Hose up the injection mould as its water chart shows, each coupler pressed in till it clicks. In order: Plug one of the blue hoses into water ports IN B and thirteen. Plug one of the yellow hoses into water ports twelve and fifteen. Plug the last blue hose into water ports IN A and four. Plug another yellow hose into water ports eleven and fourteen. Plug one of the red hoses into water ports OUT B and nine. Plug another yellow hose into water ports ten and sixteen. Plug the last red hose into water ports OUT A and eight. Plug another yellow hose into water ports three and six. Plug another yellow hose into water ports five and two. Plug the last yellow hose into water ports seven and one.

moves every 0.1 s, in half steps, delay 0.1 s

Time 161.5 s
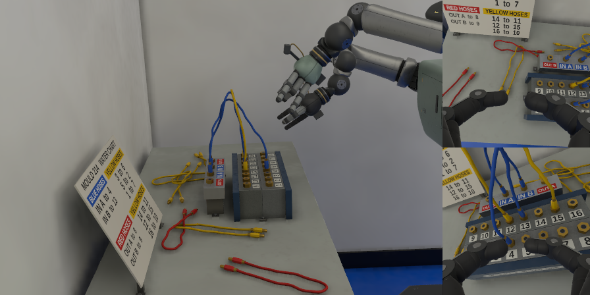C517 R543619695416552488507534594017t500482629i523603629m500516630r477603629e608569775 L532582618429571501501500600017t500518629i523400631m500484630r477400631e644545576

R513476514446538490500e532436497
R513474516446538490500e534436495
R513474514445538488500e536438493
R511476514447540488500e528456497
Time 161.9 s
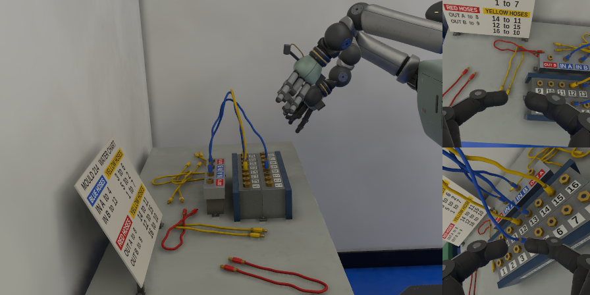C517 R546613698417555490535566566017t500482629i523603629m500516630r477603629e615554774 L532582618429571501501500600017t500518629i523400631m500484630r477400631e644545576

R511476514448540490500e518476501
R511474516446542492500e520476503
R511474516448542492500e518480503
R513474514448542490500e518480503
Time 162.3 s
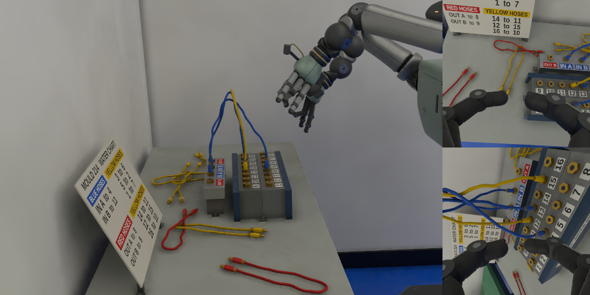C517 R547608700419558492555580522017t500482629i523603629m500516630r477603629e621546774 L532582618429571501501500600017t500518629i523400631m500484630r477400631e644545576

R513474514448542492500e520478503
R513474514448542492500e516482503
R513476514448542492500e522478501
R511474514450544494500e520480501
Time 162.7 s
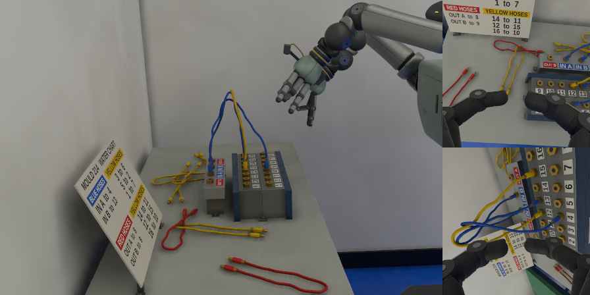C517 R550603703421561494560575472017t500482629i523603629m500516630r477603629e625541775 L532582618429571501501500600017t500518629i523400631m500484630r477400631e644545576

R513474514450544494500e512488502
R513474514450544494500e518482501
R511476516450544494500e518484501
R513476514450546494500e522482499
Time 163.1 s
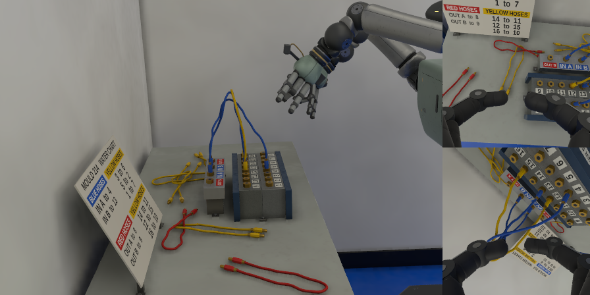C517 R552598706423563496547553429017t500482629i523603629m500516630r477603629e630537776 L532582618429571501501500600017t500518629i523400631m500484630r477400631e644545576

R513476514450546494500e522482497
R513474514450546496500e516488501
R511474514452546496500e516488499
R511474516452546496500e520484497
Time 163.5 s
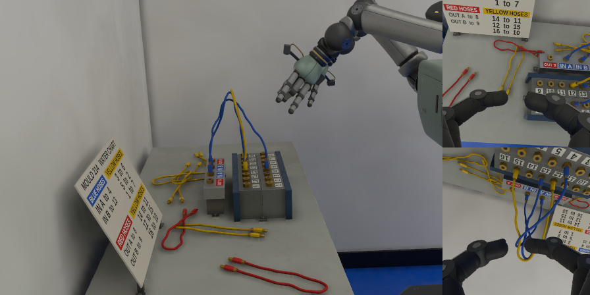C517 R554593708425566498519519404017t500482629i523603629m500516630r477603629e634533776 L532582618429571501501500600017t500518629i523400631m500484630r477400631e644545576

R513474514452548496500e518486497
R513474514452548498500e522482495
R513476514454548498500e520486497
R513474514454548498500e510494502
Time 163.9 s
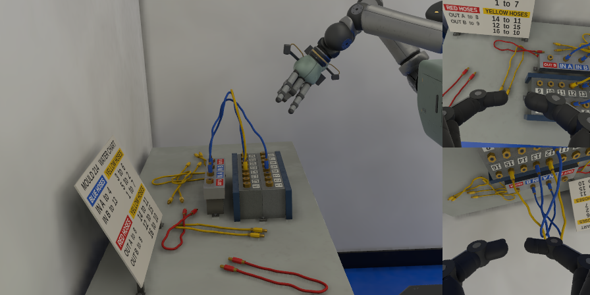C517 R556588711427568500484483403017t500482629i523603629m500516630r477603629e639530776 L532582618429571501501500600017t500518629i523400631m500484630r477400631e644545576

R511478514458544498500e508496502
R508480512462540500500e518486495
R508484510470532499500e516488493
R508488506480522499500
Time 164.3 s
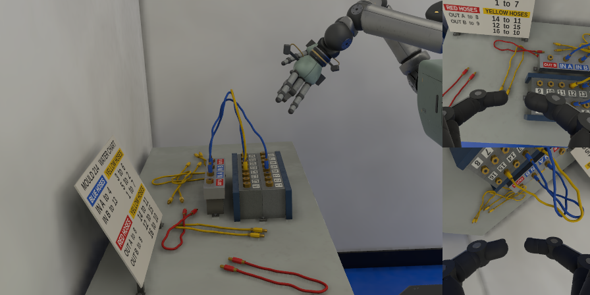C517 R558583714429570502453455424017t500482629i523603629m500516630r477603629e643527776 L532582618429571501501500600017t500518629i523400631m500484630r477400631e644545576

R504494504490512500500
hold
R502500502500500500500
hold
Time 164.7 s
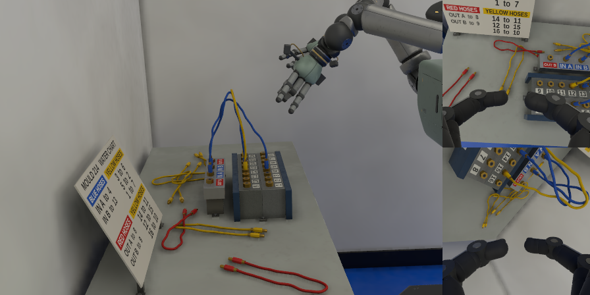C517 R558582714429571503446449434017t500482629i523603629m500516630r477603629e644527776 L532582618429571501501500600017t500518629i523400631m500484630r477400631e644545576

hold
B504499499
B511497496
R498500504 B519495492
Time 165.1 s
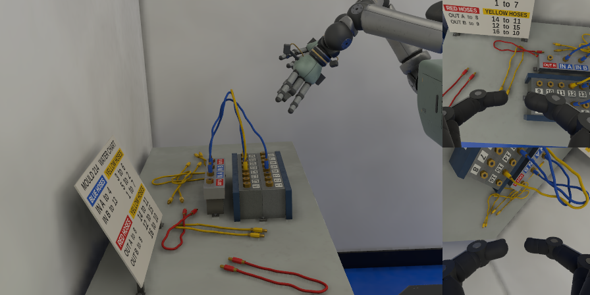C517 R558581715429570504446449433017t500482629i523603629m500516630r477603629e644527776 L532581619429570501502500600017t500518629i523400631m500484630r477400631e643545576

B526492489
B533490487
B539488484
B544487481
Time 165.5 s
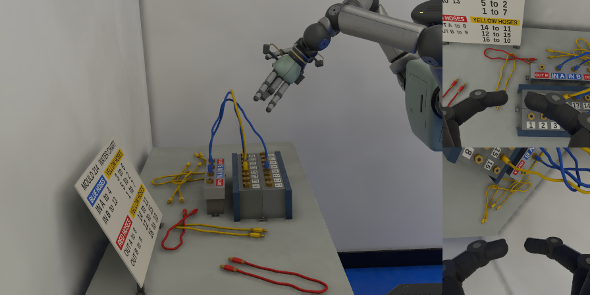C517 R546582724430571506443449435017t500482629i523603629m500516630r477603629e635527781 L516582629429571504505500600017t500518629i523400631m500484630r477400631e629545582

B548485480
B552484479
B556483477
B557482476
